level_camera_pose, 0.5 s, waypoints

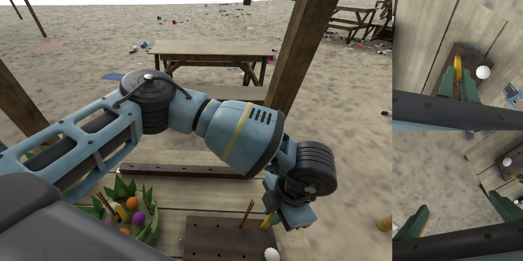R 398 234 20, 0 100 0, -92 0 38, 110. L 193 450 175, -1 100 1, 17 1 -99, 14. Base. Head 23 42. Camera 570, 0 67 74, 100 0 0
R599559255500600500408500538110 L548613294499600501517501401014 B500500500 E500500

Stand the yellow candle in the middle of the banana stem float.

L544591297500600501517501401011
